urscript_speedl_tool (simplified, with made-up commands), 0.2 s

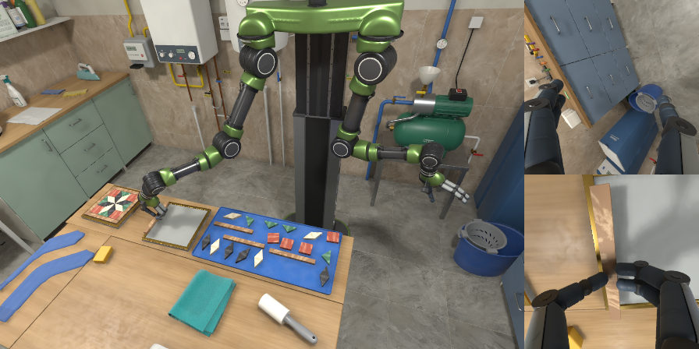R -575 977 899, 0 100 -1, 95 0 -30, 9, tips 0 -13 129, 12 13 131, -12 13 131. L 686 921 849, 59 71 -38, -39 66 64, 126, tips 0 75 145, 12 -74 147, -12 -74 147. Base. Camera 1874, -6 65 76, 100 9 0

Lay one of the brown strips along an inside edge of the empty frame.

right: speedl(in_tool([0.001, -0.002, 0.018, 0.00, 0.00, 0.00]), a=5)
right: rq_move(255)
right: set_thumb([0.000, 0.000, 0.000])
right: set_index([0.000, 0.000, 0.000])
right: set_middle([0.000, 0.000, 0.000])
left: speedl(in_tool([0.000, 0.000, 0.000, 0.00, 0.00, 0.00]), a=5)
left: rq_move(0)
left: set_thumb([0.000, 0.000, 0.000])
left: set_index([0.000, 0.000, 0.000])
left: set_middle([0.000, 0.000, 0.000])
set_base([0.000, 0.000, 0.00])
